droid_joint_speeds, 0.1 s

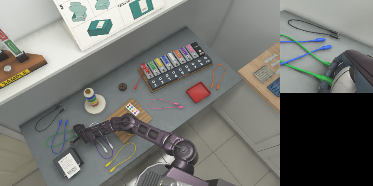R joints 70 14 -100 50 39 -48 108, 679 -79 9, 20 28 -94, 80 -60 0, 2, tips 15 27 91, 16 47 92, 5 37 56, -8 35 50, -18 34 45. Torso joints 790. Base. Camera 175 27 1261, 19 -38 -91, -91 -41 -2

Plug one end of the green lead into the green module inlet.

[0.08, 0.08, -0.03, 0.24, -0.13, -0.14, 0.09, 1.00, 0.005, 0.016, -0.007, 0.000, 0.000, 0.000, 0.000, 0.000, 0.000, 0.000, 0.000, 0.000, 0.000, 0.000, 0.000, 0.001, 0.000, 0.000, 0.00]
